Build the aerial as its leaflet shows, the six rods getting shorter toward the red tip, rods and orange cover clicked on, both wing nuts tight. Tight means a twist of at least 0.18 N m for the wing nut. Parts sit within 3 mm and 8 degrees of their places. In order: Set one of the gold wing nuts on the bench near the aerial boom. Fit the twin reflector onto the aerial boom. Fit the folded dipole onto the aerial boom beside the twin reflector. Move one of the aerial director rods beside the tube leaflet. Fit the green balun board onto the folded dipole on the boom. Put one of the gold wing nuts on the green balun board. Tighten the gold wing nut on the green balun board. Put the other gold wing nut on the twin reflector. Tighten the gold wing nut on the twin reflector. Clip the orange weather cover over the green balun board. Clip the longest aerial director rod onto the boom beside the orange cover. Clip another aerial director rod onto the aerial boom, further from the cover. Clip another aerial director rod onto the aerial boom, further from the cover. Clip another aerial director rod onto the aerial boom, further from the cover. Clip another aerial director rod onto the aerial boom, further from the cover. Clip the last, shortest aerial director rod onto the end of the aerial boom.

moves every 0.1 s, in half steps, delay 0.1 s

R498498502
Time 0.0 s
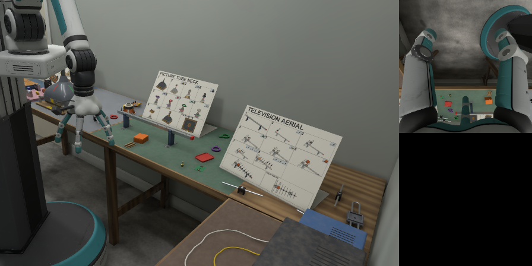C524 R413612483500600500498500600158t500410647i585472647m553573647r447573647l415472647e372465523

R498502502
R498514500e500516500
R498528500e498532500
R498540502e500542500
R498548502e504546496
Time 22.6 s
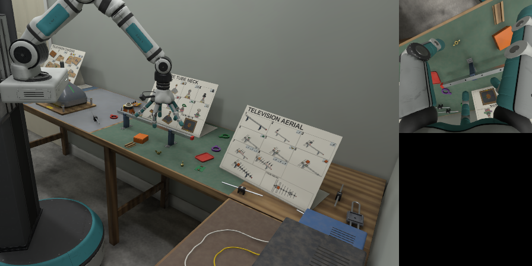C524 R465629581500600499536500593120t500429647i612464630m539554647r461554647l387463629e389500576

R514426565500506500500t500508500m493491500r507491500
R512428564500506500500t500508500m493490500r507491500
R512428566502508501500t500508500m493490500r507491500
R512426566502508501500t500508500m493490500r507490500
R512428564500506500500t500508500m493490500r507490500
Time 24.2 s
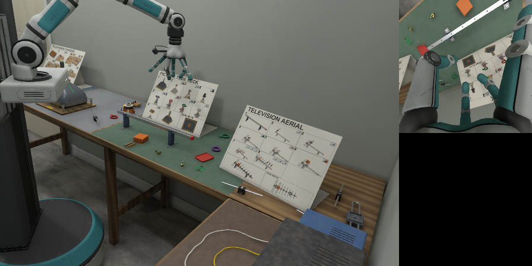C524 R473588619500600500546500589053t500464646i612464630m520527646r480528646l387463629e381495589

Ri501499499
hold
hold
B502497500
B510488500
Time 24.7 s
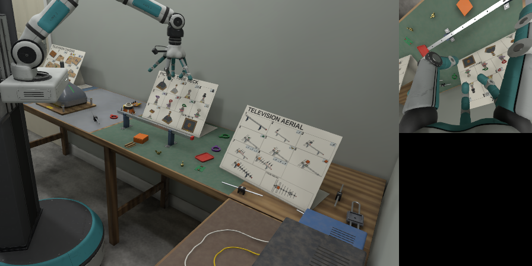C524 R473588619500600500546500589055t500464647i613463629m520528647r479529647l387463629e380495589

B520477500
B528467500
B533460500
R501500498 B534459500
B531463500
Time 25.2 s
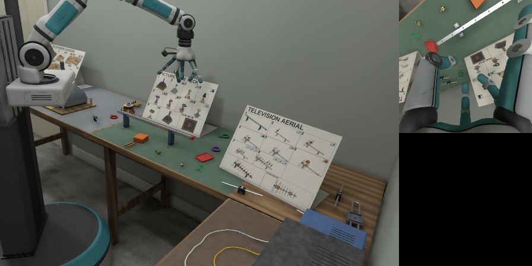C524 R488588607500600500546500589055t500464647i613463629m520528647r479529647l387463629e395495578

B525470500
B517480500
B507491500
B504497500
B507494500
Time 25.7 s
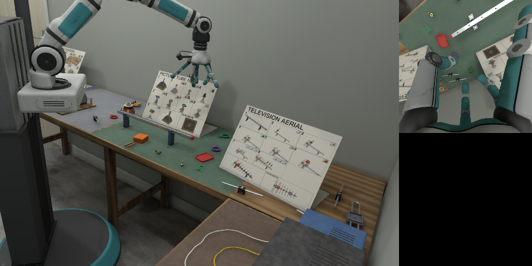C524 R503588596500600500546500589055t500464647i613463629m520528647r479529647l387463629e409494567

B514488500
B520482500
B525477500
B530473500
B535470500
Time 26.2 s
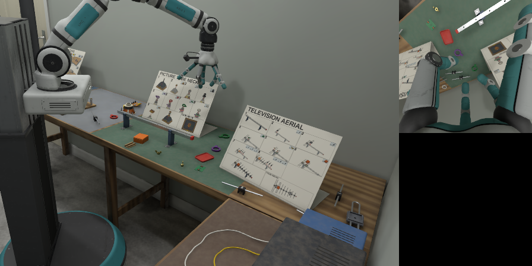C524 R512588591500600500546500589055t500464647i613463629m520528647r479529647l387463629e420495561

B538466500
B542463500
B545460500
B547458500
B549456500
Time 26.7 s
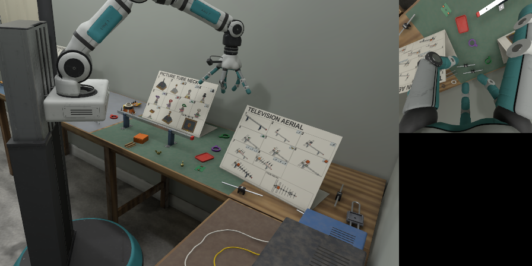C524 R541588575500600500546500589055t500464647i613463629m520528647r479529647l387463629e451495543

B550456500
B550455500
B550455500
B549457500
B547458500
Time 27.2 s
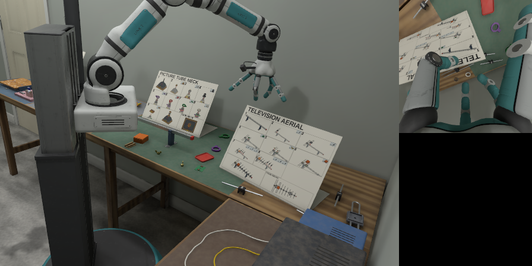C524 R570588558500600500546500589055t500464647i613463629m520528647r479529647l387463629e477495529

B545460500
B542463500
B538466500
B534469500
B530473500
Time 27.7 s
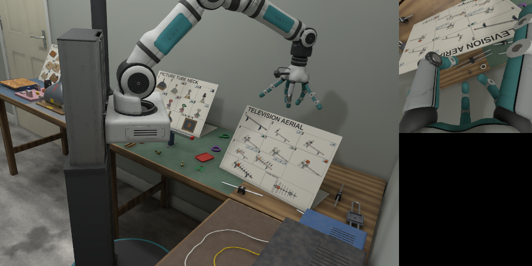C524 R601588541500600500546500589055t500464647i613463629m520528647r479529647l387463629e510494510

B525478500
B520483500
B515487500
B509492500
hold
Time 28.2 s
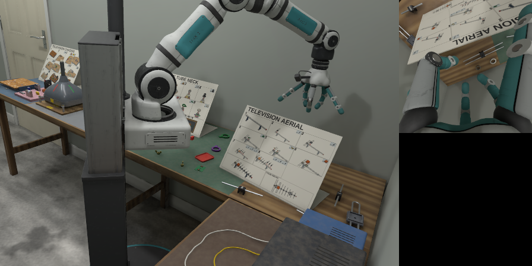C524 R614588534500600500546500589055t500464647i613463629m520528647r479529647l387463629e521494504

hold
hold
hold
hold
hold
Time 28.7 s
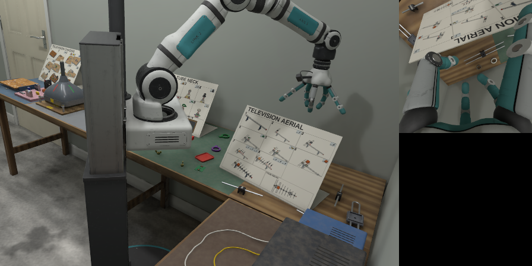C524 R615588533500600500546500589055t500464647i613463629m520528647r479529647l387463629e522495504

hold
R498502499
R500520513
R502542528500502500500
R503564540500504500500
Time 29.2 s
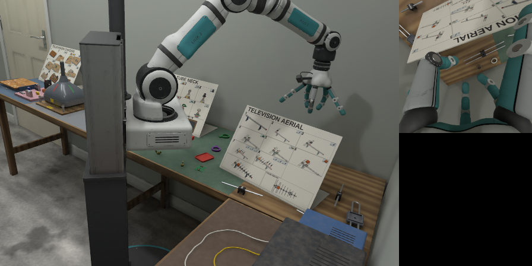C524 R615592536500600500546500589055t500464647i613463629m520528647r479529647l387463629e524497506

R502576549500506500500
R502582555501506498500
R504582556501506498500
R503582553500508500500
R503584553502508499500
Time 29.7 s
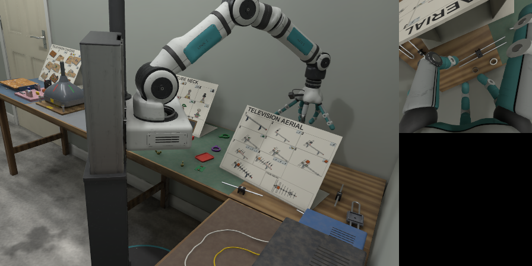C524 R616614550500600499552501586055t500464647i613463629m520528647r479529647l387463629e533509515

R503584553502506499500
R502584551501506498500
R501586544501506498500
R502586536502506499500
R502574521
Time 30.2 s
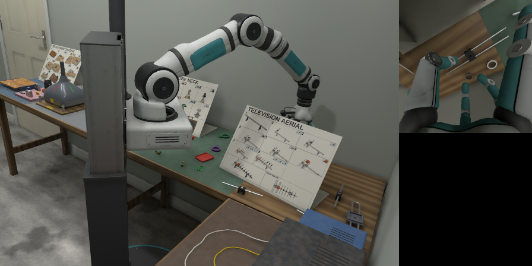C524 R618638565500600499557501582055t500464647i613463629m520528647r479529647l387463629e540527524

R501558511
R499532504
R498510499
R499498498
R497498497500500500500
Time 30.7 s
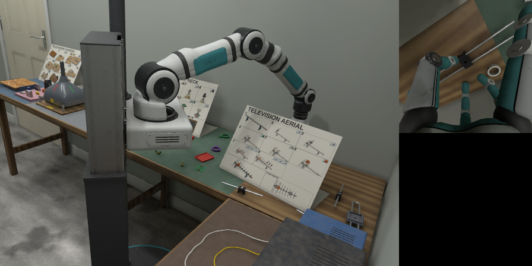C524 R618650567500600500558500582055t500464647i613463629m520528647r479529647l387463629e542532526

R499498498
hold
hold
R499514498
R496532499
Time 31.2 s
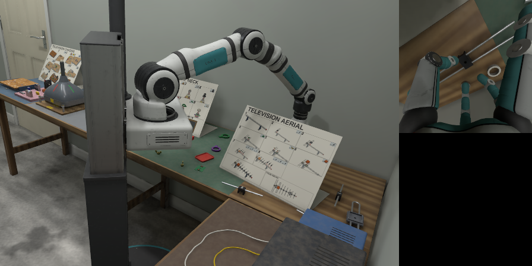C524 R618650567500600500558500582055t500464647i613463629m520528647r479529647l387463629e542533526

R496542499
R498540499
R499534498
R499524498
R499512498
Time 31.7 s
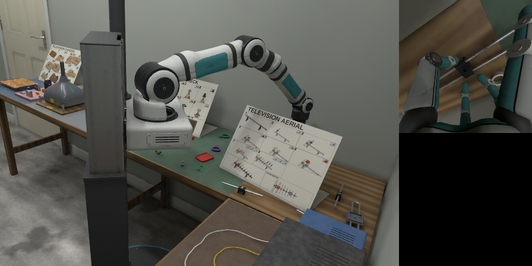C524 R618660568500600500558500582055t500464647i613463629m520528647r479529647l387463629e544540527

R499502498
hold
Rt500502500m499499500r501499500
Rt500506500m497496500r503496500
hold
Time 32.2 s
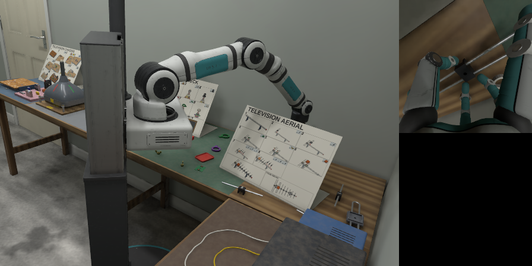C524 R618662567500600500558500582052t500466647i613463629m520528647r480528647l387463629e544541527

Rt500506500m497496500r503496500
Rt500506500m497496500r503496500
Rt500506500m497496500r503496500
Rt500501500m500499500r503496500
Rt500505497i499501501m498497498r502497498
Rt500511495i497501503m494492496r505493496l503501502
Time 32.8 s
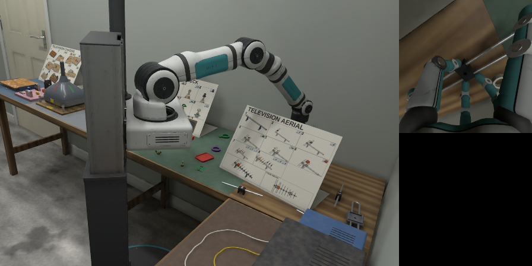C524 R618662567500600500558500582042t500472648i613463629m517524647r483524647l387463629e544541527

Rt500517491i494502505m491488493r508489493l506502505
Rt500517491i494502505m491487493r509488493l506502505
Rt500517492i494502505l506502505
Ri494502505l506502505
Rt500516493i494502505l506502505
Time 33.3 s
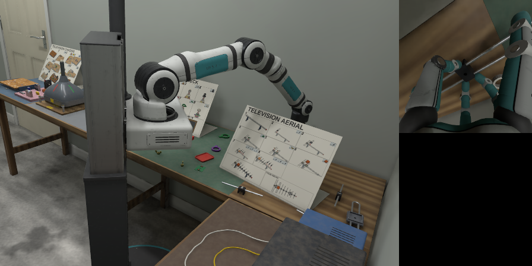C524 R618662567500600500558500582039t500474646i605466636m517523646r484523646l395466636e544541527

Ri494502504m491487493l506502504
Rt500516492i494502504l506502504
Rl506502504
R499482498i495502503l506502504
R499454498500502500500
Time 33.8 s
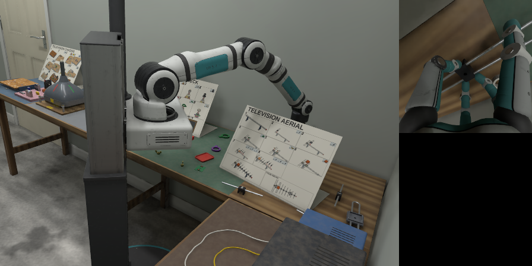C524 R618662567500600500558500582039t500474646i598468641m517523646r484523646l403468641e544541527

R499426498500504500500
R498404499500508500500i497501502m490488493l501500500
R498394499500510500500
R499390498500510500500
R499390498499512502500i499500500l502501501
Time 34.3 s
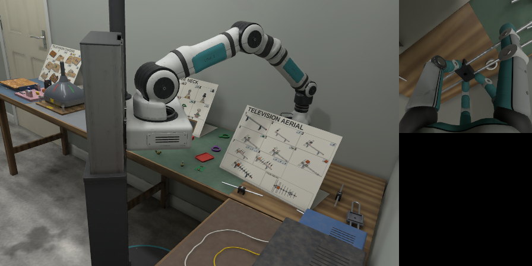C524 R618636567501600500564499577039t500474646i593470644m516523646r483523646l407470643e538524524

R499390498499514502500
R497390497500514500500
R496390499500514500500i498501500r509489494l502501501
R484394504500514500500
R468400509500514500500i497501501
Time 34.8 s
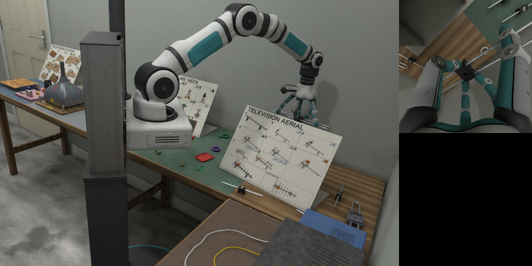C524 R617608568501600500573499569039t500474646i591470644m516523646r483523646l409471645e533513521

R443418516499514502500
R419446526499516502500
R405472532500516500500
R400490533500516500500
R398500534499516502500
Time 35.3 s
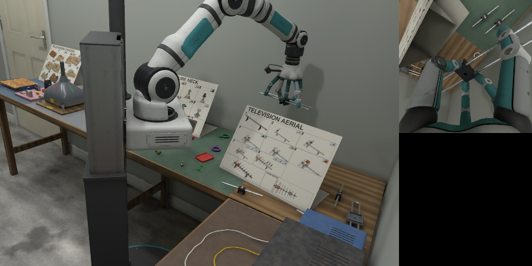C524 R595593576501600500583499556039t500474646i589471645m516523646r484523646l409471645e515496520

R398502534501516502500
R398502534502518501500
R398502532500518500500
R398502534499518502500
R398502534501518502500
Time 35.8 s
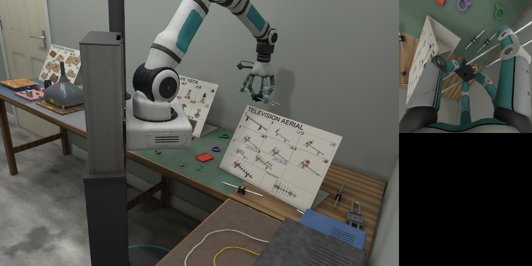C524 R566594586501600500591500541039t500474646i589471645m516523646r484523646l409471645e501488520

R396502534502518501500
R398502534500518500500
R398502534499518502500
R398502534501518502500
R398502532502518501500
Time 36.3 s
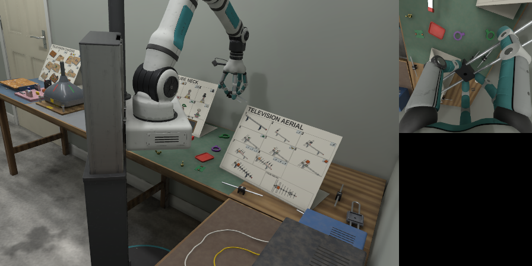C524 R538596597500600500597500524039t500474646i589471645m516523646r484523646l409471645e490484521

R398502532500518500500
R398502534499518502500
R398502534501518502500
R398502534502520501500
R398502534502520501500
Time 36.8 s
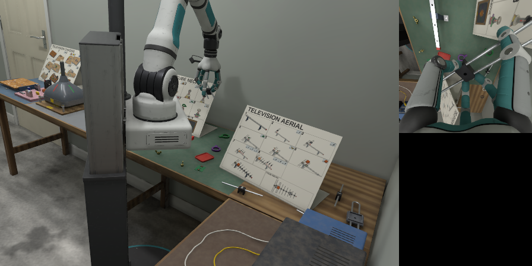C524 R512597606501600500600499508039t500474646i589471645m516523646r484523646l409471645e482483522

R398504534501518502500
R400502535499518502500
R400502535500518500500
R398504534502518501500
R398502532501516502500
